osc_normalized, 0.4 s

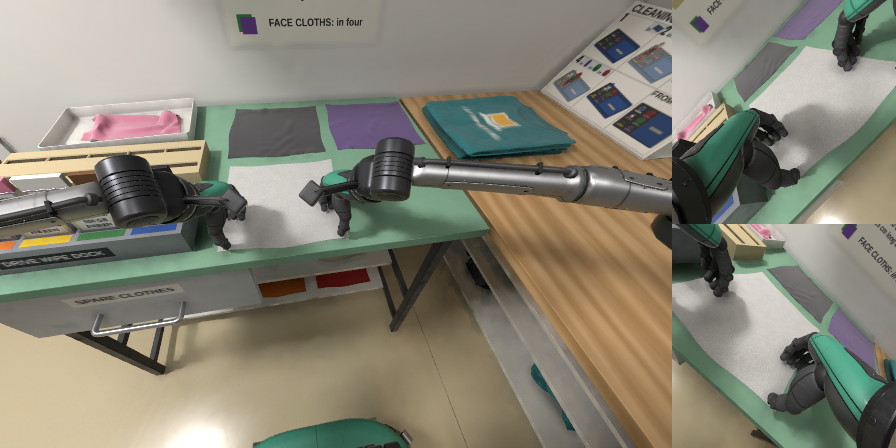R 523 -85 816, 1 6 -100, 97 26 3, 55, tips 15 11 124, 21 81 126, 4 81 125, -13 81 121, -28 85 110. L 521 110 816, 1 -5 -100, -97 26 -2, 55, tips 15 -12 124, 21 -80 125, 4 -82 126, -13 -79 122, -27 -80 109. Base. Head -10 38. Camera 172 -15 1218, 63 -14 -76, -17 -98 4

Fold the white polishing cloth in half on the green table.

[0.008, 0.003, 0.000, 0.000, 0.000, 0.000, 0.67, 0.009, 0.160, -0.032, 0.000, -0.085, -0.009, 0.000, -0.047, -0.009, 0.000, -0.025, 0.000, 0.001, -0.034, -0.003, 0.009, 0.000, 0.001, -0.001, -0.005, 0.000, 0.07, 0.000, -0.034, -0.006, 0.000, 0.028, -0.003, 0.000, 0.020, -0.003, 0.001, 0.019, 0.000, 0.001, 0.020, 0.001, 0.000, 0.000, 0.000, 0.000, 0.000]
